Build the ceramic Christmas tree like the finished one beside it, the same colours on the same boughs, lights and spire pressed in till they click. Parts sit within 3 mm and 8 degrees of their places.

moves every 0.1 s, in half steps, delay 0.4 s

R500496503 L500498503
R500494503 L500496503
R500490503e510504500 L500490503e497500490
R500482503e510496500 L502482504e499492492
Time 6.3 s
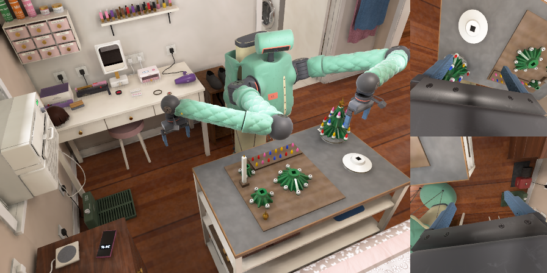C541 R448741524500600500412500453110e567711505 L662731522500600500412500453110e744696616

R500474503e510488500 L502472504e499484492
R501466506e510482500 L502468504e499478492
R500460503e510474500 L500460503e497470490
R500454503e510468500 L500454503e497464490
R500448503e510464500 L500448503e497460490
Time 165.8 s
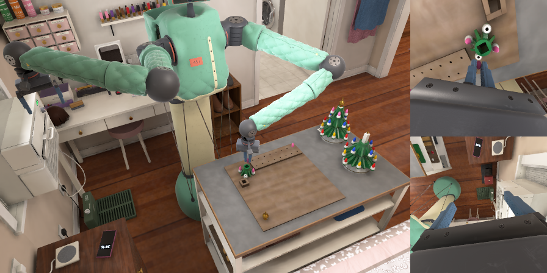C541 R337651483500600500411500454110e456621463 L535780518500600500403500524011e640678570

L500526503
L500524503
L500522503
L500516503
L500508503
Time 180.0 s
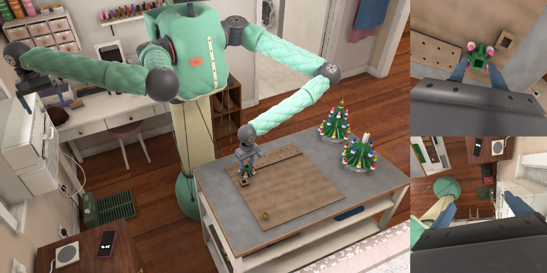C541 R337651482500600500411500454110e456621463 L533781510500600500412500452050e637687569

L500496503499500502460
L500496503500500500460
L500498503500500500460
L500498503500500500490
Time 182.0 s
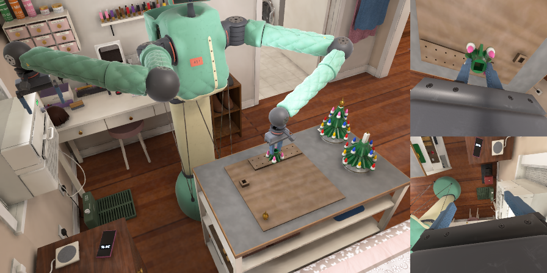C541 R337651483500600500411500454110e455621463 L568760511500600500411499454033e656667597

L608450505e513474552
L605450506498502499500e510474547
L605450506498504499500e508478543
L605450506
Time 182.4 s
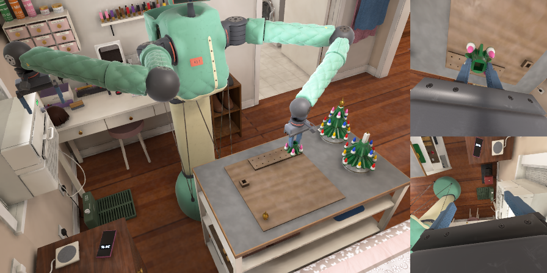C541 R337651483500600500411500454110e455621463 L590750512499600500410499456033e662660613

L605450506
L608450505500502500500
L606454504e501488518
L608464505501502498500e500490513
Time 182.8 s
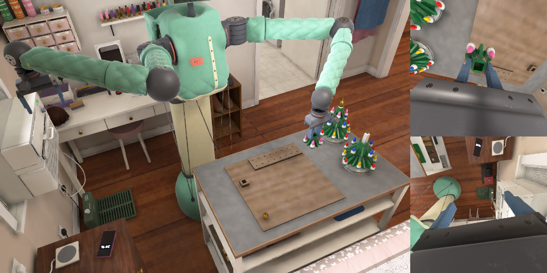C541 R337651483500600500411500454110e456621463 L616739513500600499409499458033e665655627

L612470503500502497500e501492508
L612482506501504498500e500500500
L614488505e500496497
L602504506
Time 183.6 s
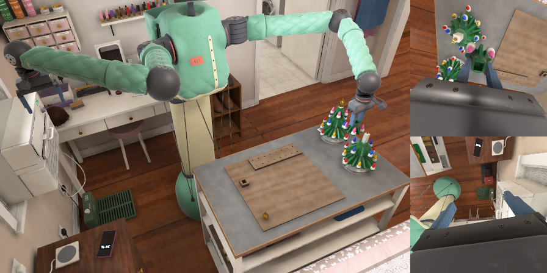C541 R337650483500600500411500454110e456621463 L659726514499600500408500461033e666651640

hold
hold
hold
hold
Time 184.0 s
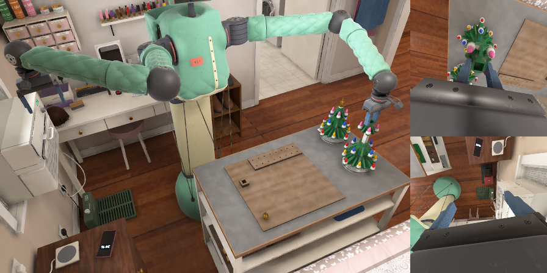C541 R337650483500600500411500454110e455621463 L677728515499600500407499462033e666652641

hold
hold
L494494501
L493494500
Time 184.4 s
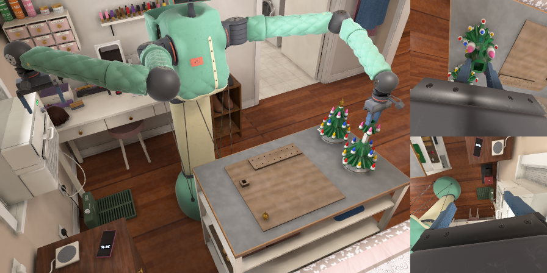C541 R337650483500600500411500454110e455621463 L677728515500600500407500462033e666652641

hold
hold
hold
L498500503
L498506503
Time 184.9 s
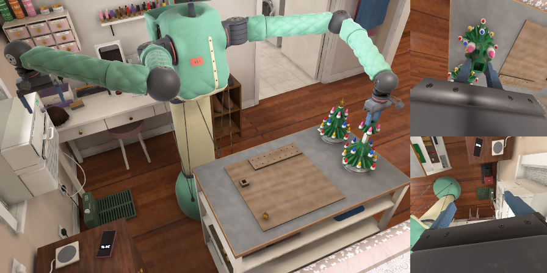C541 R337650483500600500411500454110e455621463 L677728515500600500407500462033e666652641

L498512503
L496518502500502500500
L496522502
L497526500e499508474
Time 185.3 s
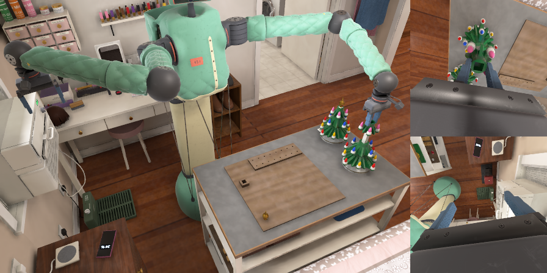C541 R337650483500600500411500454110e455621463 L677728515500600500407500462033e666652641

L497540500e499510472
L496554502
L498552503
L499532502
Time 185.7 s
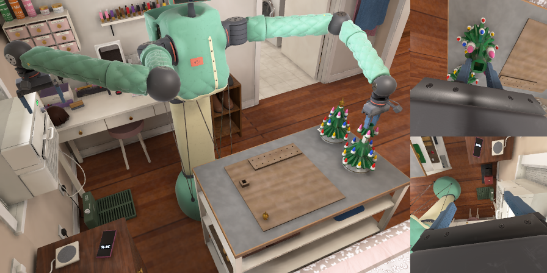C541 R337650483500600500411500454110e455621463 L677733515499600500407499463033e666654641

L497520500
L496512502
L496504502
L496500502
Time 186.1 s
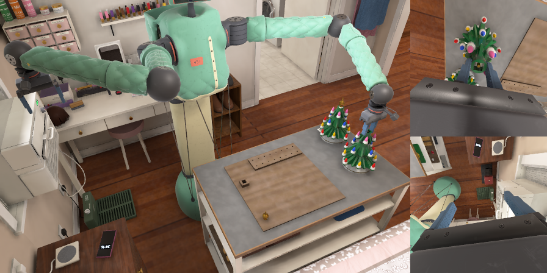C541 R337650483500600500411500454110e455621463 L677743515499600500407499463033e666656639

hold
hold
hold
L499500502500500500517
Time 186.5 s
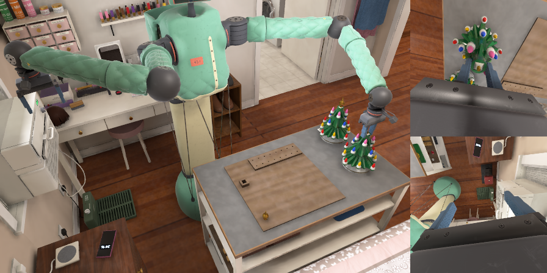C541 R337650483500600500411500454110e455621463 L677746515499600500407499463033e666658638

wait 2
L497496500
L497482500
L496460502
L480444493
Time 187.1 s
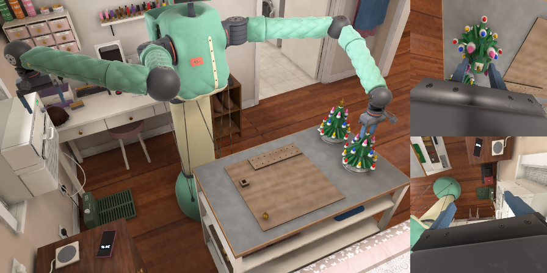C541 R337650483500600500411500454110e456621463 L677747515499600500407499463050e666658638

L453442475e498482466
L425462460500500500494e496486442
L413490450
L405514447
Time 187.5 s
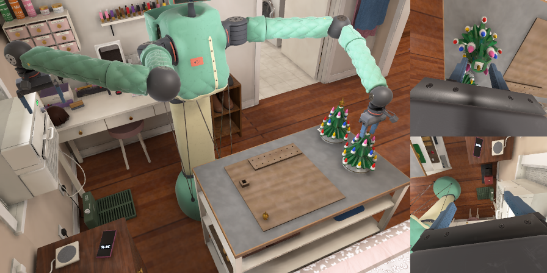C541 R337650483500600500411500454110e455621463 L677744515499600500407499463050e666657639

L403526446
L404528448e486512415
L405530450
L407526451
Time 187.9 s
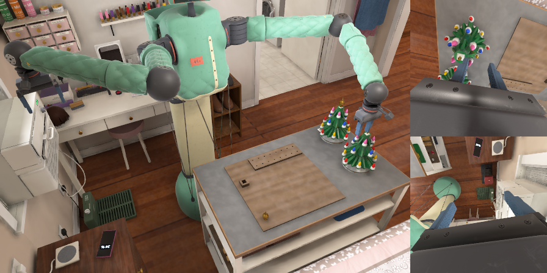C541 R337650483500600500411500454110e455621463 L665737508499600500407499463044e666654633

L404526448
L404528448e474520411
L407528448e471518411
L407530448e466522408
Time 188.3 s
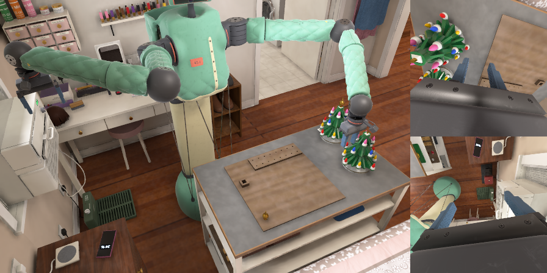C541 R337651483500600500411500454110e456622463 L646743497499600500407500463044e664656619

L407532451e464528411
L408528449e459526407
L410528450e457528411
L407528451e452530410
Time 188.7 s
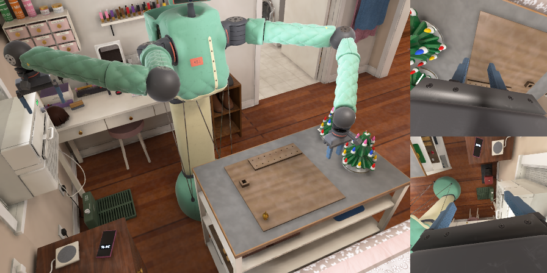C541 R337650483500600500411500454110e455621463 L628749487499600500407499463044e660659604

L407528451e450528413
L408528449
L410528450
L408528449
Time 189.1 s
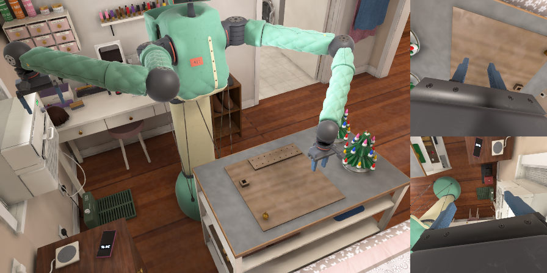C541 R337651483500600500411500454110e455621463 L607756475499600500407500463044e653663588

L410530450e434532418
L410528450e429526418
L405528450498500499500
L407530451
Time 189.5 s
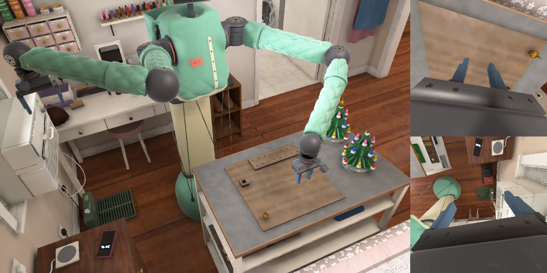C541 R337651482500600500411500454110e455621463 L588763464499600500407500463044e643668572

L408528449
L416526452e417534431
L425522460e423528440
L438516469e431526449
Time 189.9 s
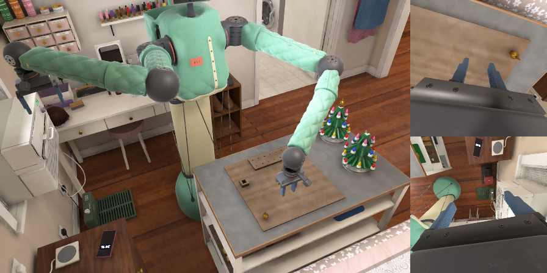C541 R337651482500600500411500454110e455621463 L569769453500600500407500463044e631673557

L457510481
L477504491
hold
hold
